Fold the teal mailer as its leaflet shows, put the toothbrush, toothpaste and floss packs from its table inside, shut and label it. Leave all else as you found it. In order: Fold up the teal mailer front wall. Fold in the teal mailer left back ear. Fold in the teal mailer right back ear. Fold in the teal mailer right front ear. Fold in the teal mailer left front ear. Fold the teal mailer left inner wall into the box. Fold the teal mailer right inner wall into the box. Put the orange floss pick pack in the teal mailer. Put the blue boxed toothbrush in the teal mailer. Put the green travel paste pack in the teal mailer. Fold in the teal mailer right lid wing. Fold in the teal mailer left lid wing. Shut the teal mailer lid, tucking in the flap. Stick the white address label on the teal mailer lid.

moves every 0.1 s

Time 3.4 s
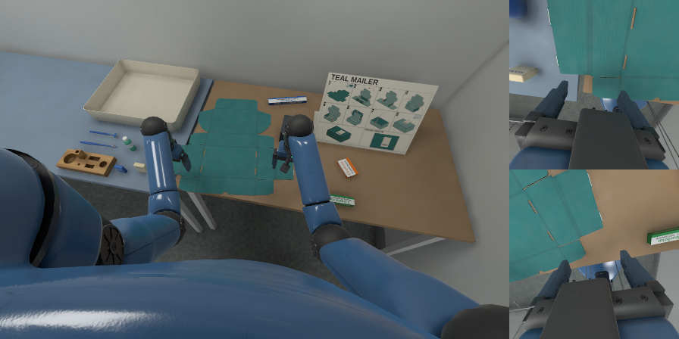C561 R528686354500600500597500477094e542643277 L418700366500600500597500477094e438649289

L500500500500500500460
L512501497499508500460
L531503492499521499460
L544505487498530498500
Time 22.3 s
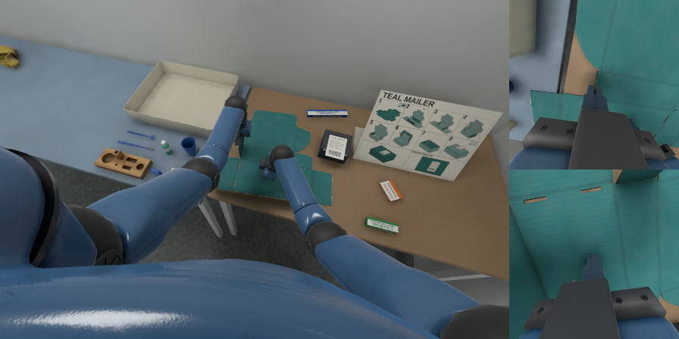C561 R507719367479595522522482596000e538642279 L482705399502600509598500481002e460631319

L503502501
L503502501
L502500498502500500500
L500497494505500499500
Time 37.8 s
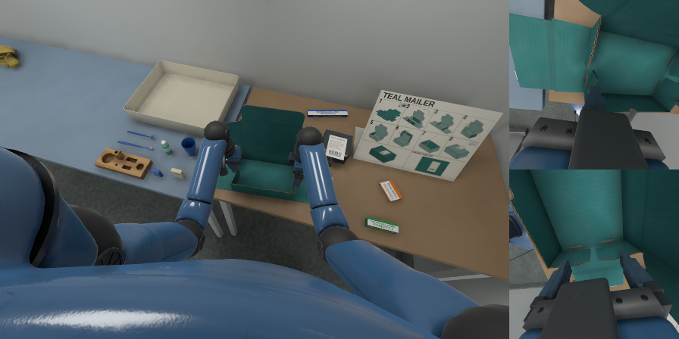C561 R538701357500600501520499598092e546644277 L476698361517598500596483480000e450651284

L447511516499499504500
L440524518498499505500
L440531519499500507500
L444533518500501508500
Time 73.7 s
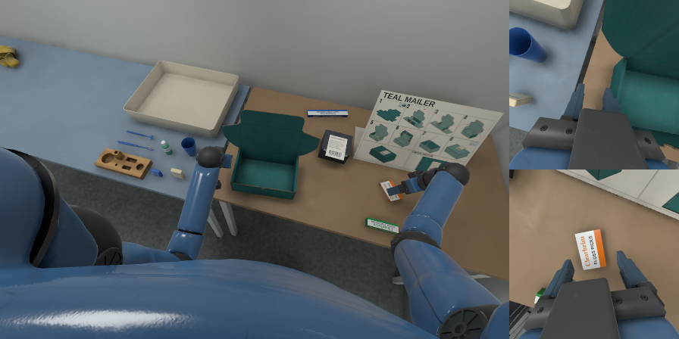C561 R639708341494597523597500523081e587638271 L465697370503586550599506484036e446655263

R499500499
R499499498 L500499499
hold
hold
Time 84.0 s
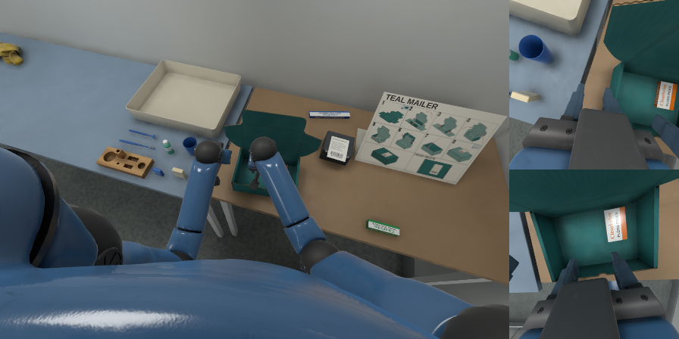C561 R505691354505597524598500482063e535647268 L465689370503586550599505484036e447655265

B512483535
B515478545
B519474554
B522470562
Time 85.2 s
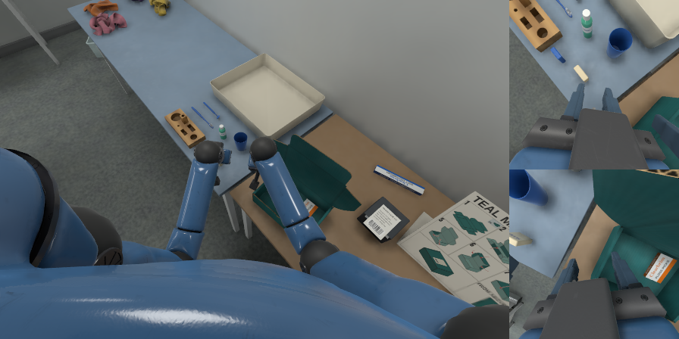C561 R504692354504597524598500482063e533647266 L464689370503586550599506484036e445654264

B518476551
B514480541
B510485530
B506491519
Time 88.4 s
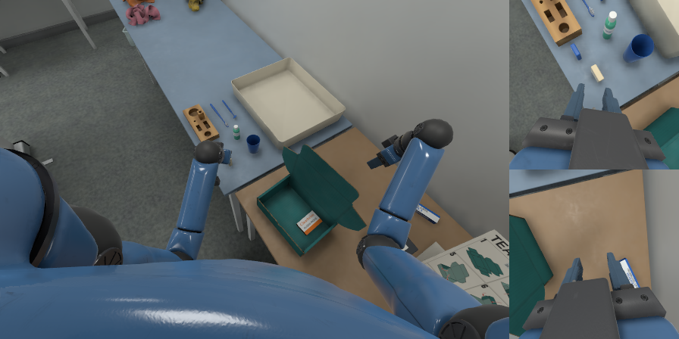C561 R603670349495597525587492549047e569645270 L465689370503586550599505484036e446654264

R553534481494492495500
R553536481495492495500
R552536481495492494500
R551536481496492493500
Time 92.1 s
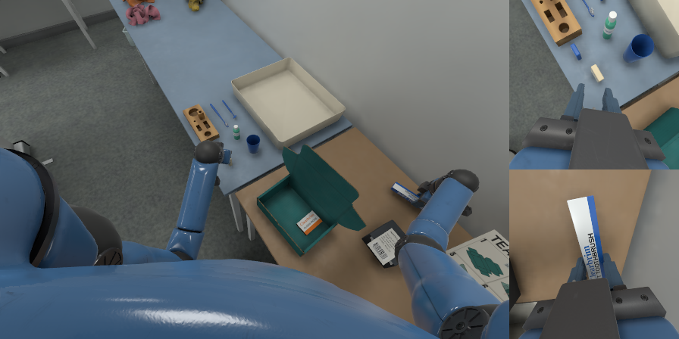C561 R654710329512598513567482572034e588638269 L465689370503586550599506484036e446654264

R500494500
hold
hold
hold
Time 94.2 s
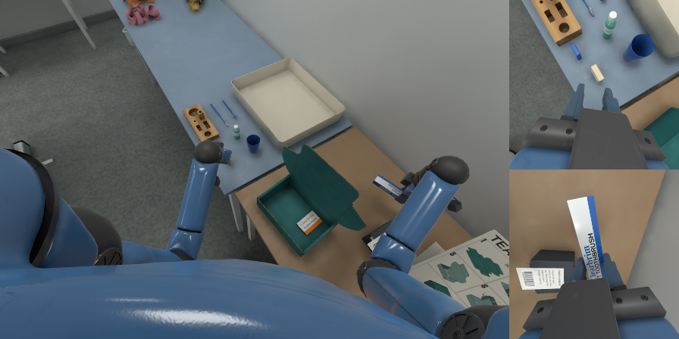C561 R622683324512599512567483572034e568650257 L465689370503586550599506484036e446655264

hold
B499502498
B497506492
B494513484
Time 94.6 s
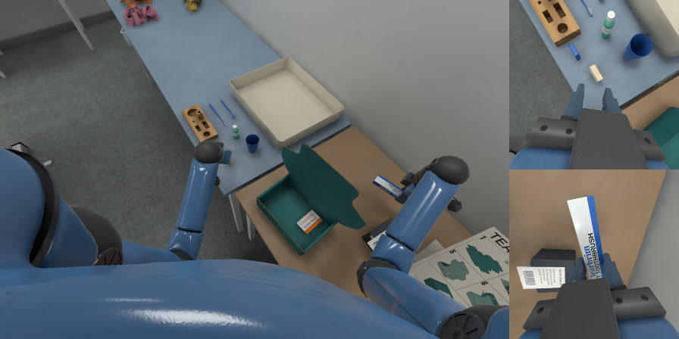C561 R622683324511599512567483572034e568650257 L464689370503586550599506484036e446654264

B491521475
B489528468
B487534461
B485538455
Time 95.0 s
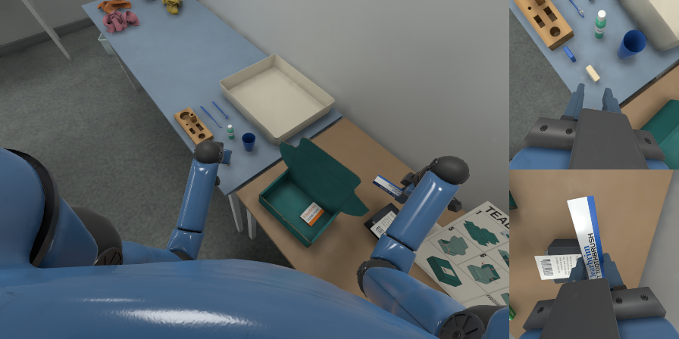C561 R622683324512599512567483572034e570650259 L465689370503586550599506484036e447655264

B483542450
B482545446
R500500500 B481547443
B481548442
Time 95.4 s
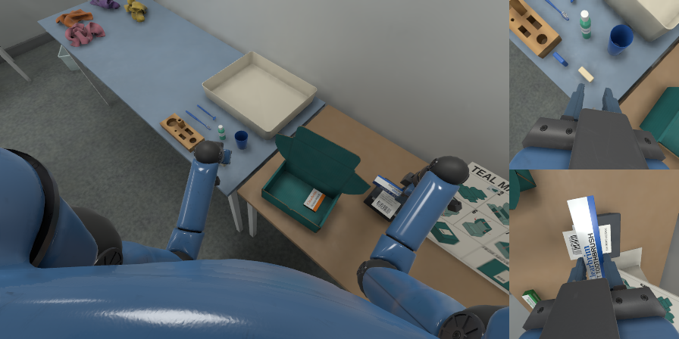C561 R622683324511599512567483572034e568650257 L464689370503586550599506484036e446654264

B482548443
B482548444
B482545446
B483542450
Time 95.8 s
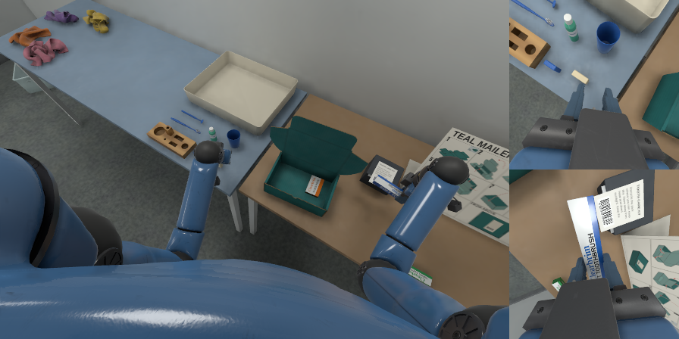C561 R623683324512599512567483572034e571650259 L465689370503586550599505484036e448655264

B486537456
B487532461
B489526468
B491520476
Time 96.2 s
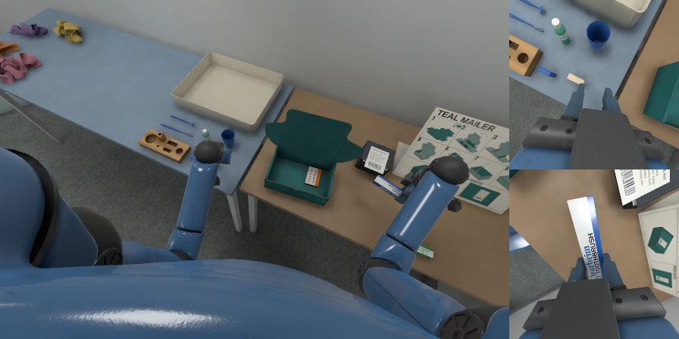C561 R622683324512599512567483572034e570650258 L465689370503586550599505484036e447655264

B495513484
B497506492
hold
hold
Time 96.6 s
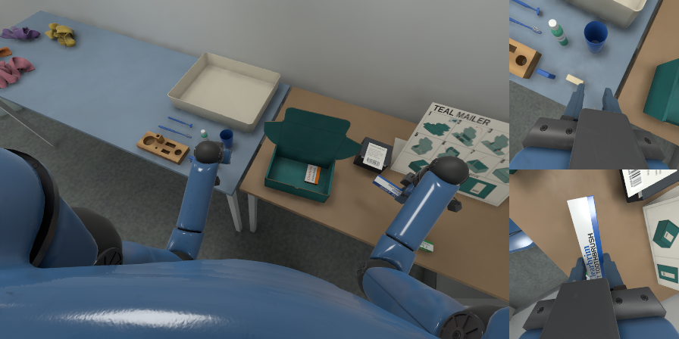C561 R622683324512599512567483572034e568650257 L465689370503586550599505484036e446655264

hold
hold
hold
R476502508497497501500
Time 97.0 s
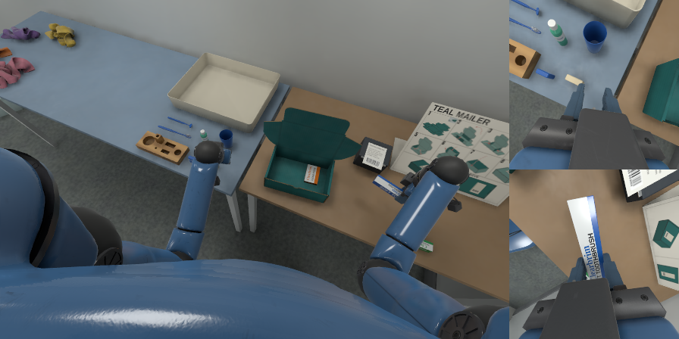C561 R621683324511599512567484572034e568650257 L465689370503586550599506484036e446655264

R453505516495493502500
R444506520494492503500
R443507521495492503500
R442507520495492502500
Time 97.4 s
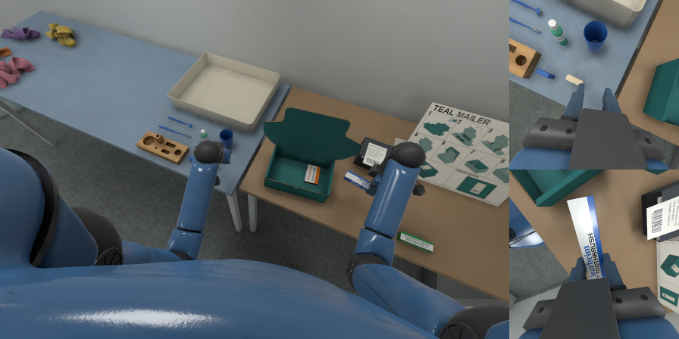C561 R597686333507600504558492581034e562650260 L465689370503586550599506484036e446654264

R441507519496492502500
R442506519497492502500
R442506519498492502500
R441507519499491502500
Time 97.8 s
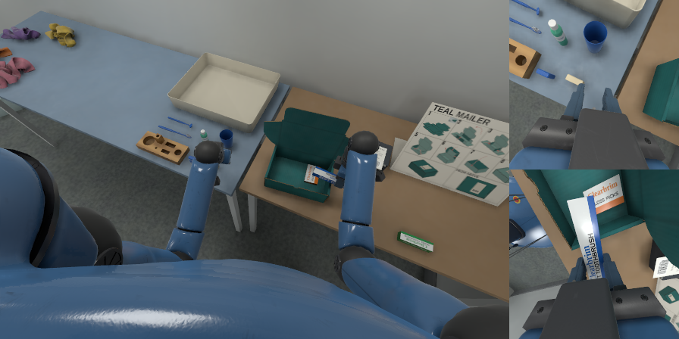C561 R571689342505600500548497588034e556649265 L465689370503586550599506484036e446655264

R442507519500492502500
R442508519501492502500
R444509518501492502500
R454511514500492503500
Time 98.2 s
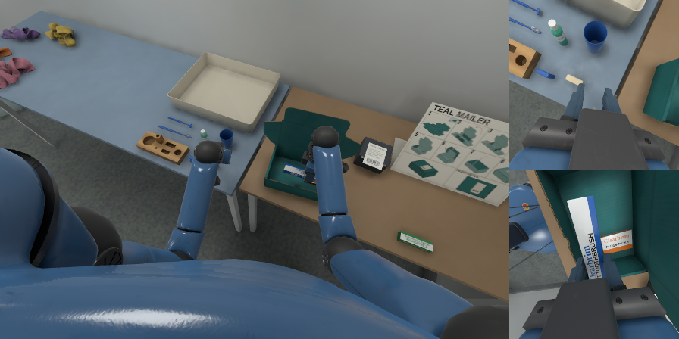C561 R549693350503600501538498593034e549647270 L465689370503586550599506484036e446654264

R466511510499493503500
R482507505499496502500
R495502502
hold
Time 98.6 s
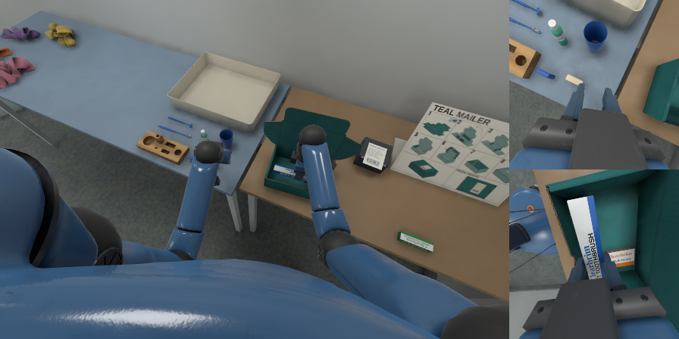C561 R539696353501600500532500595034e546645273 L465689370503586550599506484036e446654264

hold
hold
hold
hold
R501500500
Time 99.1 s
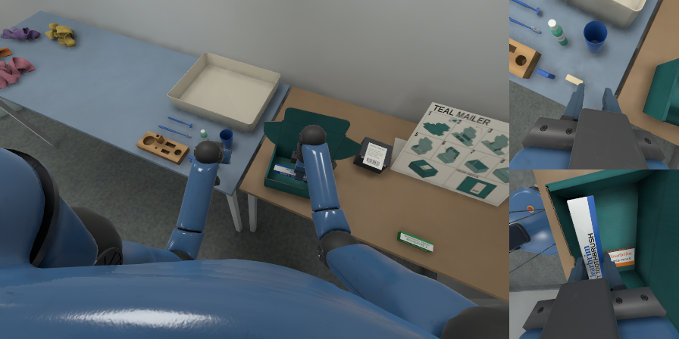C561 R540696353500600500532500595034e546646273 L465689370503586550599505484036e446655264

hold
hold
hold
R500512500
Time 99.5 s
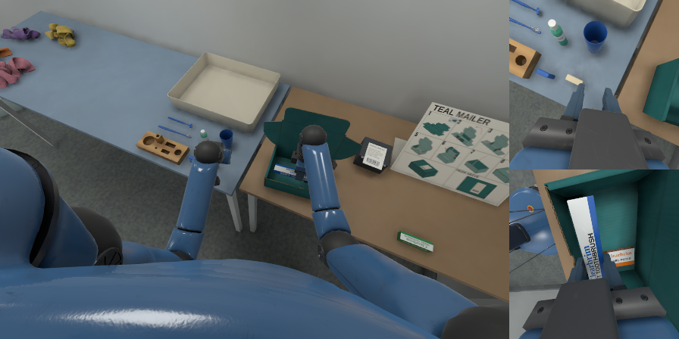C561 R540697353500600500532500595034e546646274 L465689370503586550599506484036e446655264

R499524500
R499530500
R500531500
R501529500
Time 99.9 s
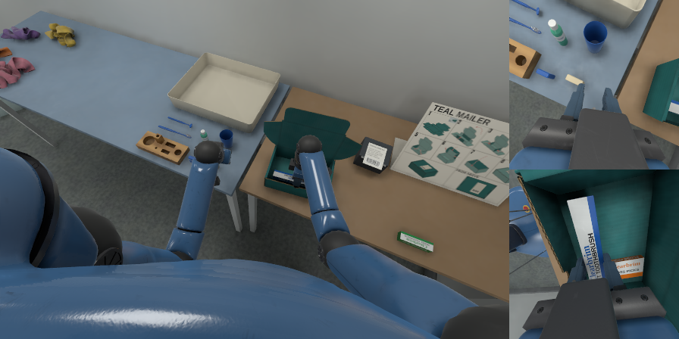C561 R540710353500600500532500595034e546646273 L465689370503586550599506484036e446654264

R500524500
R500517500
R500511500500500500510
R500506500500500500509
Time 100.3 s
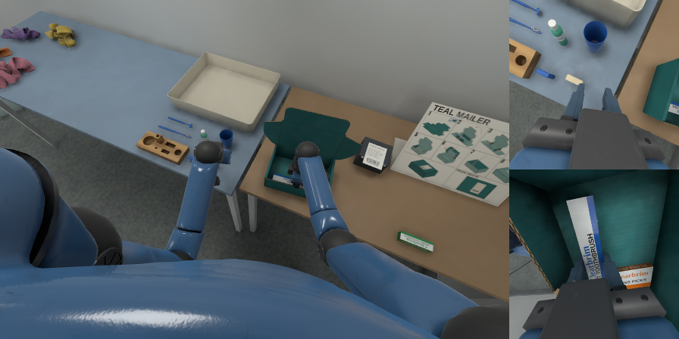C561 R540717353500600500532500595034e546645275 L465689370503586550599506484036e446654264

hold
hold
hold
hold
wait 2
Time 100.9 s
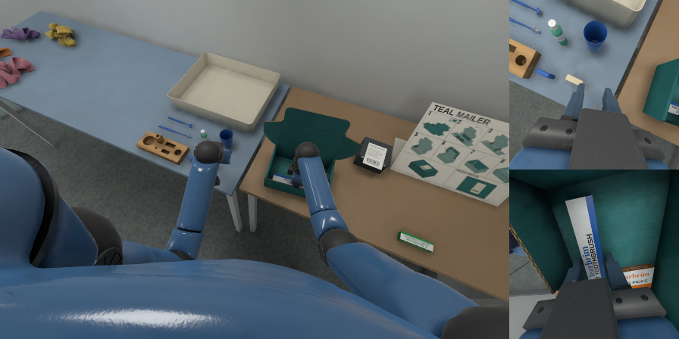C561 R540718353500600500532500595043e546645274 L465689370503586550599506484036e446654264

R500492500
R500480500
R500460500
R504445498500500501515
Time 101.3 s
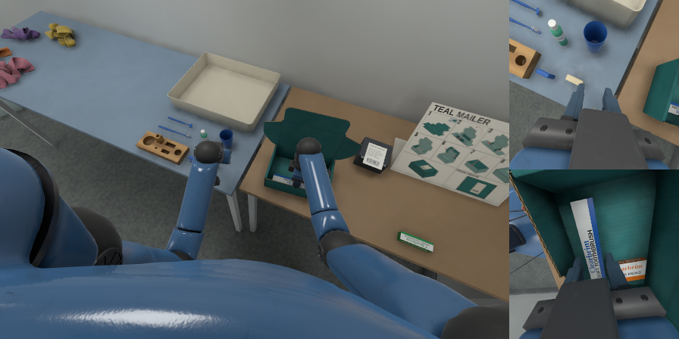C561 R540708353500600500532500595043e546646273 L465689370503586550599506484036e446654264

R524459487498501501500
R545483476495502501500
R555495471494502503500
R558497470495502504500
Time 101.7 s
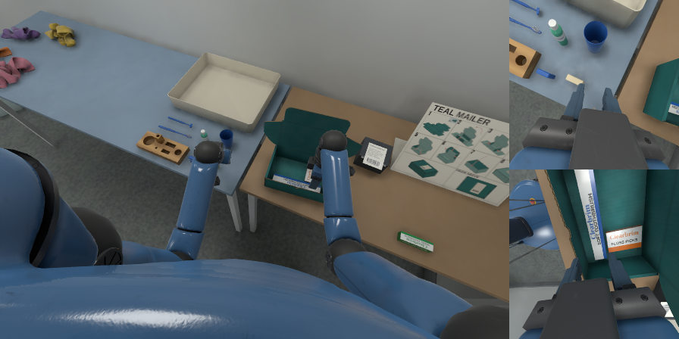C561 R556697344497600495534506594058e552648268 L465689370503586550599505484036e446655264

R558499471497502504500
R557501471499502504500
R557504470500502505500
R556506470501502505500
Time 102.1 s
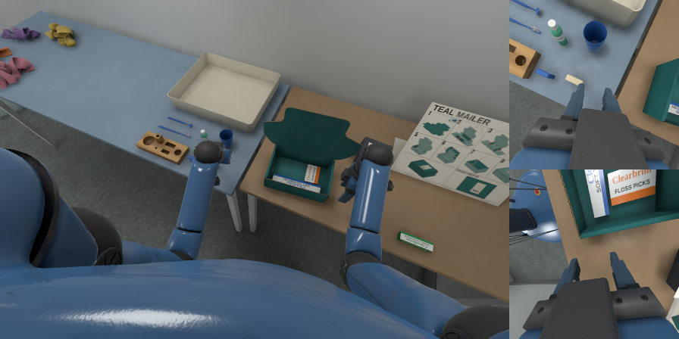C561 R578697333491599493536510593058e560650261 L465689370503586550599505484036e446654264

R556508469501502505500
R555508469501501506500
R554507467502501506500
R553507466502501505500
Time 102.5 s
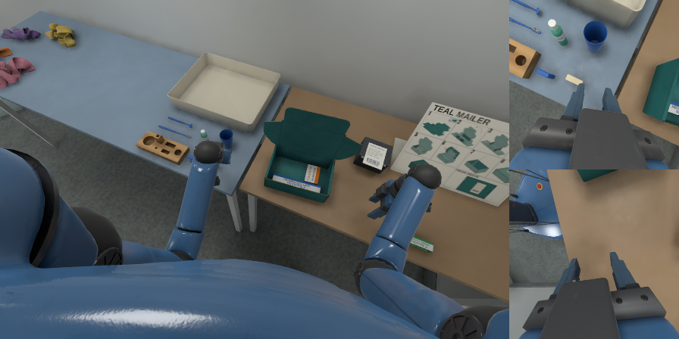C561 R602700319481598496537511592058e567650256 L465689370503586550599505484036e446655264

R552508466503502504500
R552509466504502502500
R553510466505502500500
R552510467505502499500
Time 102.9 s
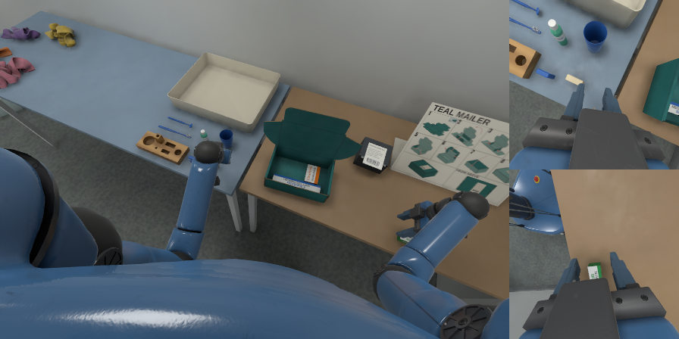C561 R628704301475597504539507592058e577648253 L465689370503586550599505484036e446655264

R545509473505502498500
R534507480504502497500
R518503489
R506500497
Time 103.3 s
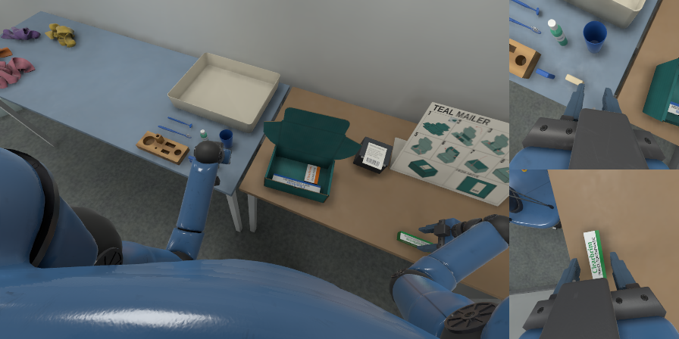C561 R642707292478597510542500591058e584646251 L465689370503586550599506484036e446655264

hold
hold
hold
hold
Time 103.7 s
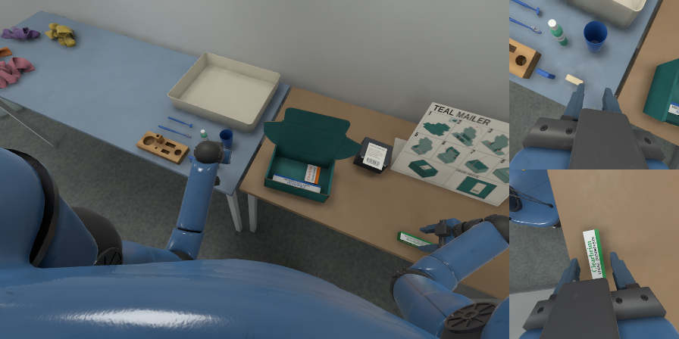C561 R643707292478597510542500591058e584646251 L465689370503586550599505484036e446654264

R499512500
R498522501
R499524501501499500500
R500520501
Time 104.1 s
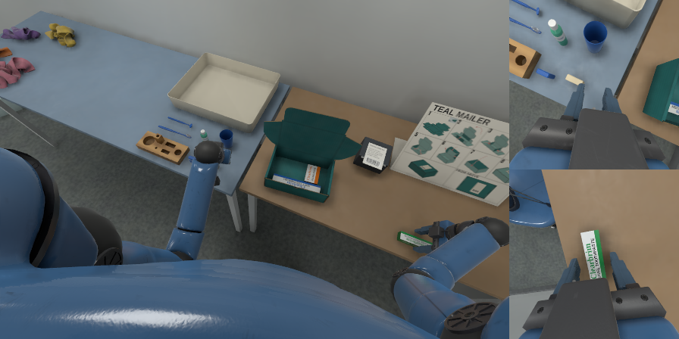C561 R643715292478597510541500591058e585646251 L465689370503586550599506484036e446655264

R500513500500500500500
R500506500
R500502500
hold
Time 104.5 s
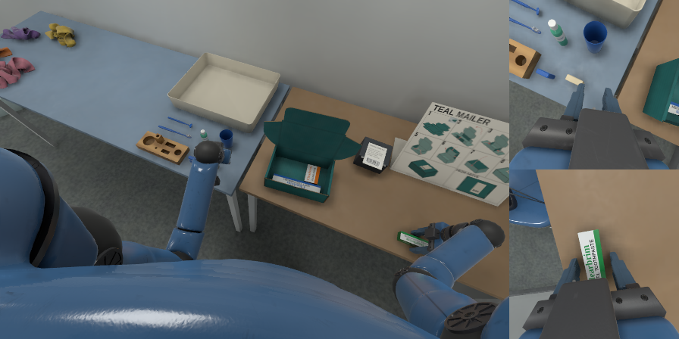C561 R643719292478597510541500591058e585645252 L465689370503586550599506484036e446655264

hold
R500500500500500500496
hold
hold
R500499499500500500496
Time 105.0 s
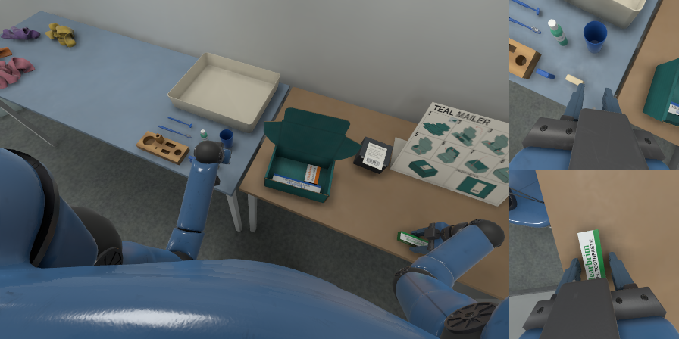C561 R643719292478597510541500591054e586645252 L465689370503586550599506484036e446654264

hold
R500500500500500500496
hold
R500500500500500500496
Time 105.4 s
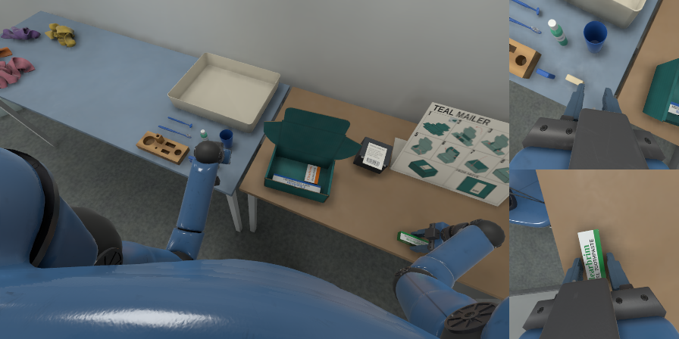C561 R643719292478597510541500591046e586645252 L465689370503586550599506484036e446655264

hold
R500499500500500500496
hold
R500500500500500500496
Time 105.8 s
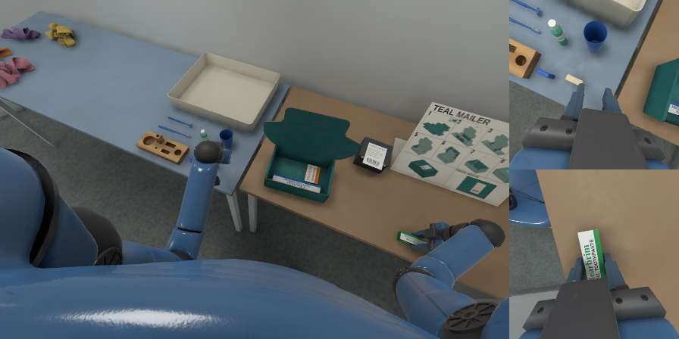C561 R643719292478597510541500591038e586645252 L465689370503586550599506484036e446655264

hold
R500500500500500500496
hold
R500499500500500500496
hold
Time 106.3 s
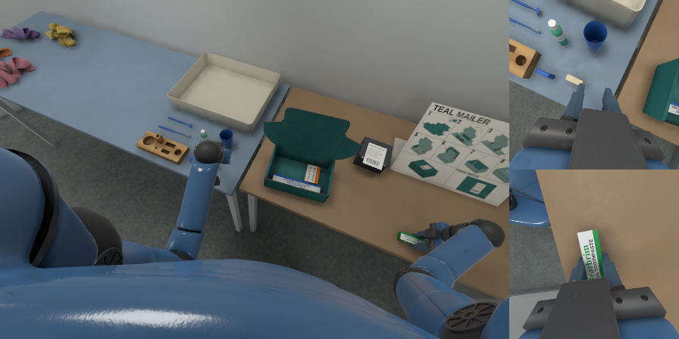C561 R643719292478597510541500591031e586645252 L465689370503586550599506484036e446654264

R500500500500500500496
R500499500
R500494500500500500505
R499487499
R499478499
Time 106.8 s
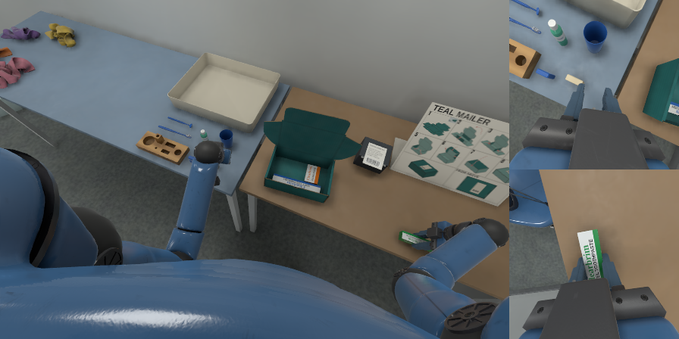C561 R642715292478597510541500591030e585646251 L465689370503586550599506484036e446654264

R500474500
R500482500500500500500
hold
hold
hold
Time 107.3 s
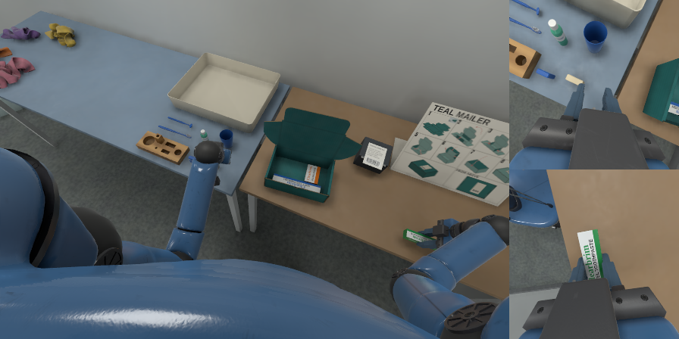C561 R643709292478597510541500591030e584646251 L465689370503586550599506484036e446655264

R481494516499499502500
R460488532497498504500
R451486538496498504500
R449487539497498504500
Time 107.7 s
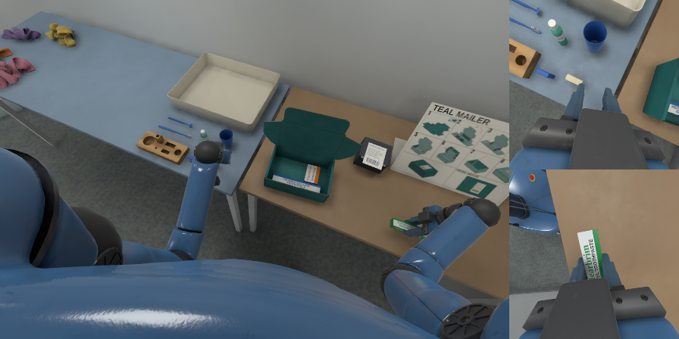C561 R629705304474596506539505592030e579647254 L465689370503586550599506484036e446655264

R449487539498498503500
R450487538498498502500
R449487538499498501500
R448488538500498501500
